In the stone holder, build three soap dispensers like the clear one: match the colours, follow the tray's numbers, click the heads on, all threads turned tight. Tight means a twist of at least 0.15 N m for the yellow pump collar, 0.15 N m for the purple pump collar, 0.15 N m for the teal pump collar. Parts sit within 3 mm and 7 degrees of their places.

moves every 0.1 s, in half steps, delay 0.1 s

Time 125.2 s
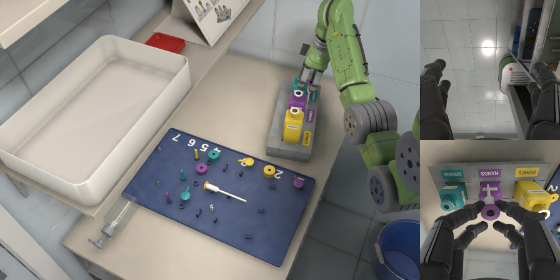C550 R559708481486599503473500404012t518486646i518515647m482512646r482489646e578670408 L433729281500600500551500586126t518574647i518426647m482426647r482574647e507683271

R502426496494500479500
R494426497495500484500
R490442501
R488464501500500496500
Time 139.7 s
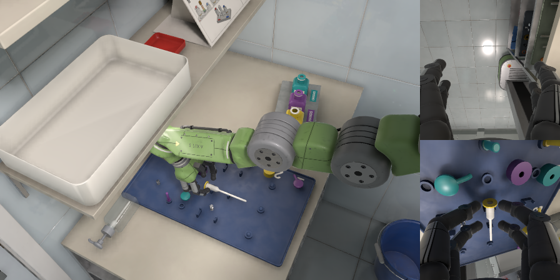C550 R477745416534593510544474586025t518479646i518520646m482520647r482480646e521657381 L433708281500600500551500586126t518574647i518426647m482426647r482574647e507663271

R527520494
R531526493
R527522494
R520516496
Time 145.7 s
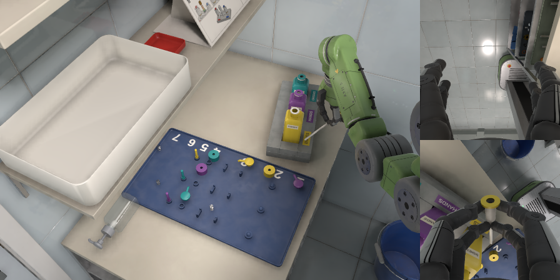C550 R577723459513599499534495406012t518487646i518515647m482508645r482493645e581677385 L433708281500600500551500586126t518574647i518426647m482426647r482574647e507662271

R522500528504538496500
R519500530504538496500
R519500530504536496500
R521500530504536496500
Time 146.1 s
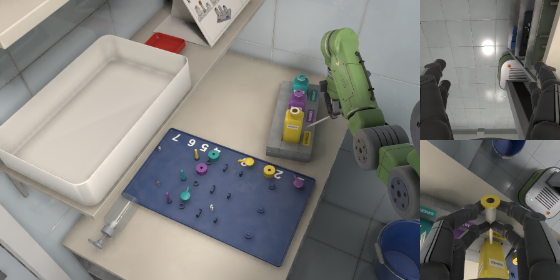C550 R582724465516599498507497400012t518487646i518515647m482508645r482493645e582676392 L433708281500600500551500586126t518574647i518426647m482426647r482574647e507662271

R520500528504536496500
R519498530504536496500
R518498526504532496500
R514498519502526496500
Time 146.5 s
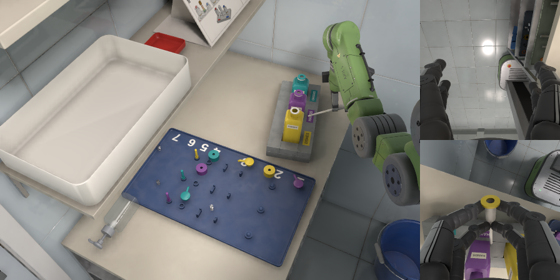C550 R586724472518598496481499402012t518487646i518515647m482508645r482493645e582675399 L433708281500600500551500586126t518574647i518426647m482426647r482574647e507662271

R507498511502516498500
R504498504
hold
R500498496500500500500
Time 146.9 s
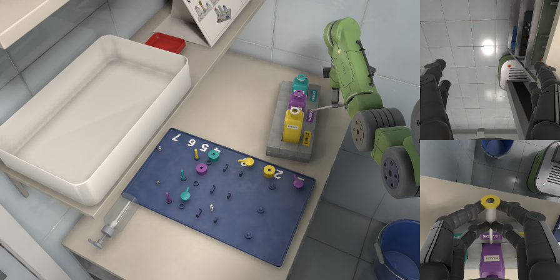C550 R587724474518598495473500404012t518487646i518515647m482508645r482493645e582674401 L433708281500600500551500586126t518574647i518426647m482426647r482574647e507662271

R500498496
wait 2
R500498498
R498498498
hold
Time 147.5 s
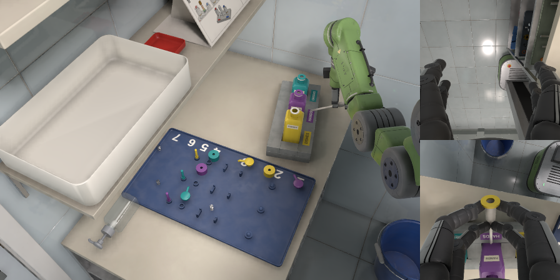C550 R586724474518598495473500404012t518487646i518515647m482508645r482493645e582674401 L433708281500600500551500586126t518574647i518426647m482426647r482574647e507662271

hold
hold
R492502499t500503499i500494498m500501500r500499500
R482506502i500495498m500502500r500498500
R475496506t500502499i500496499m500502501r500497501
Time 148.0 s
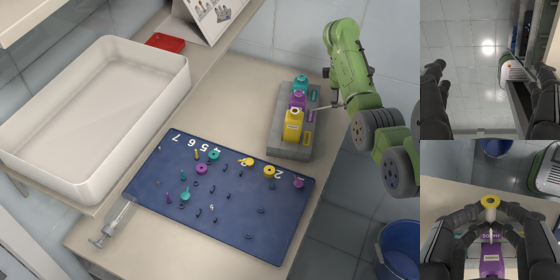C550 R585725474518598495473500404012t518487647i518515647m482509645r482493645e581674402 L433708281500600500551500586126t518574647i518426647m482426647r482574647e507662271

R475482506i500497499m500502501
R476468504502500504500m500502501r500498501
R478462502503500510500
R476458504505500516500i500497499
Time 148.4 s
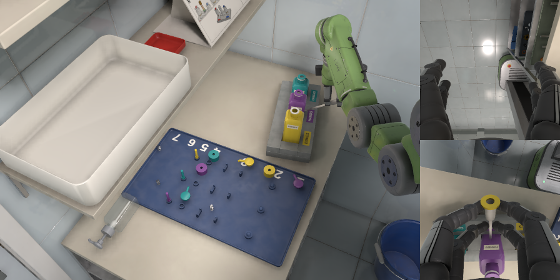C550 R580722476517598495473500404013t518487647i518515647m482511645r482490645e580672403 L433708282500600500551500586126t518574647i518426647m482426647r482574647e507662271

R473456506506500523500t500502500
R471458507509500531500m500501500r500499500
R471464505511500535500i500497499
R471470505511500537500t500502499
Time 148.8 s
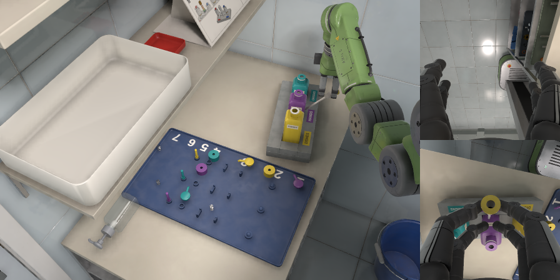C550 R573713477501600500474500404013t518486647i518516647m482512646r482490646e581670403 L433708281500600500551500586126t518574647i518426647m482426647r482574647e507662271

R471474507511500537500
R471478507509500537500
R471478507511500537500
R469482505511500537500
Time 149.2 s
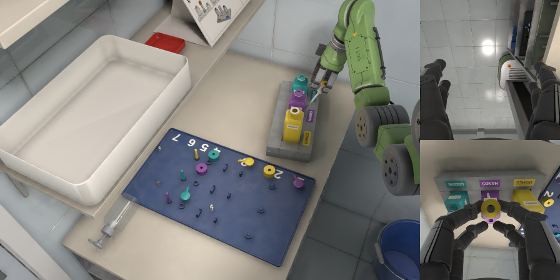C550 R566707479475596507474500404013t518486647i518516647m482512646r482489646e585673403 L433708281500600500551500586126t518574647i518426647m482426647r482574647e507662271

R471486505511500537500
R476490504509500531500
R486492501506500521500
R496488498501500506500
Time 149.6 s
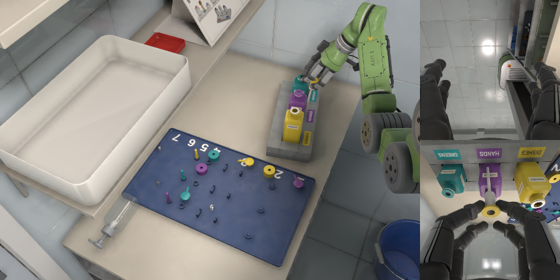C550 R559704481450585514473500404013t518486647i518516647m482512646r482489646e588678400 L433708281500600500551500586126t518574647i518426647m482426647r482574647e507662271

R507482493499500494500
R506470480495500486500
R501460464495500484500
R491448445497500486500
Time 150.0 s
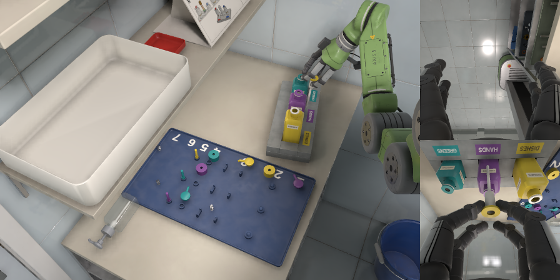C550 R559700479454588513473500404013t518486647i518516647m482512646r482489646e587676400 L433708282500600500551500586126t518574647i518426647m482426647r482574647e507662271

R482444428497500490500
R479440422497500492500
R479440426495500491500
R479448440495500491500
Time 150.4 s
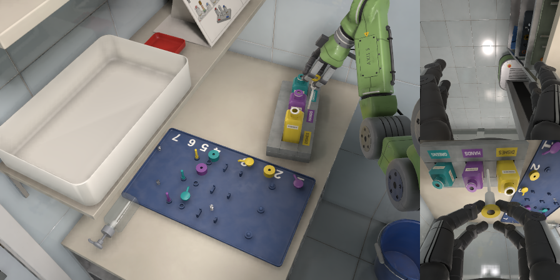C550 R557690467460591512473501404013t518486647i518516647m482512646r482489646e585673393 L433708281500600500551500586126t518574647i518426647m482426647r482574647e507662271

R480456456497498494500e489442463 Le498502500
R482466478
R484474495
R492488499
